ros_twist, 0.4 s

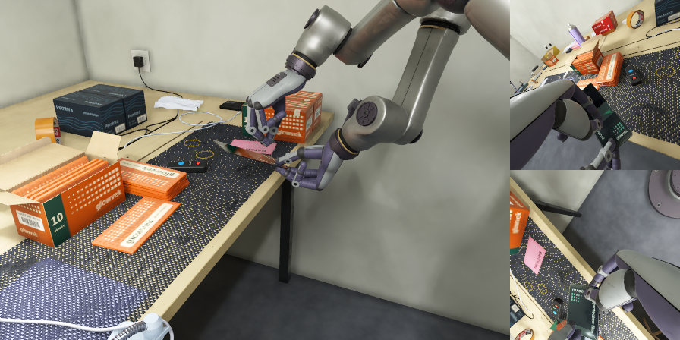R 616 77 61, 97 15 -18, -14 -26 -95, 0, tips 24 45 136, 23 61 138, 6 50 134, -11 28 71. L 648 90 126, -1 0 -100, -64 -76 1, 0, tips 17 -47 135, 23 -58 138, 5 -56 136, -11 -28 71. Camera 255 823 469, 45 -77 -45, -87 -50 0

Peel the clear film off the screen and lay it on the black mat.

right_twist: {linear: {x: 0.000, y: 0.000, z: 0.000}, angular: {x: -0.02, y: 0.01, z: 0.00}}
right_gripper: {position: 0.000}
right_thumb: {thumb_x: 0.000, thumb_y: 0.000, thumb_z: 0.000}
right_index: {index_x: 0.000, index_y: 0.000, index_z: 0.000}
right_middle: {middle_x: 0.000, middle_y: 0.000, middle_z: 0.000}
right_ring: {ring_x: 0.000, ring_y: 0.000, ring_z: 0.000}
left_twist: {linear: {x: -0.001, y: -0.001, z: -0.003}, angular: {x: 0.00, y: 0.00, z: 0.00}}
left_gripper: {position: 0.000}
left_thumb: {thumb_x: 0.000, thumb_y: 0.000, thumb_z: 0.000}
left_index: {index_x: 0.000, index_y: 0.000, index_z: 0.000}
left_middle: {middle_x: 0.000, middle_y: 0.000, middle_z: 0.000}
left_ring: {ring_x: 0.000, ring_y: 0.000, ring_z: 0.000}
